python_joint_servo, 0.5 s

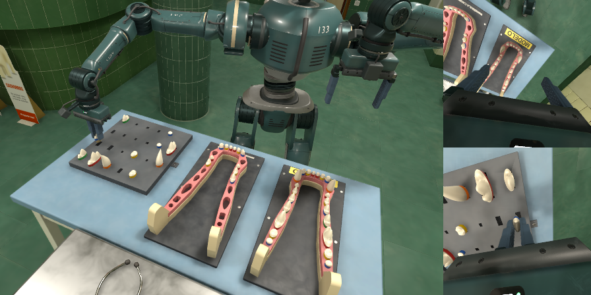R joints 35 94 -58 76 -81 68 -1, 318 -647 40, 0 -1 -100, -30 -95 1, 13. L joints 116 31 -90 99 -66 100 -110, 416 100 320, 0 0 -100, 0 100 0, 110. Torso joints 443. Base. Camera 1074 -199 677, -76 -2 -64, -8 99 6
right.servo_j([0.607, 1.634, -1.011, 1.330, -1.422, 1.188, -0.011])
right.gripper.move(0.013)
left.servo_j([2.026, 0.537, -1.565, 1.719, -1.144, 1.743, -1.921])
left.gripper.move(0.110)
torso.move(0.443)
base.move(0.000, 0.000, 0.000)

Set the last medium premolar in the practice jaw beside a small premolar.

right.servo_j([0.745, 1.648, -0.985, 1.655, -1.539, 1.329, 0.358])
right.gripper.move(0.000)
left.servo_j([2.028, 0.537, -1.565, 1.718, -1.143, 1.744, -1.922])
torso.move(0.442)
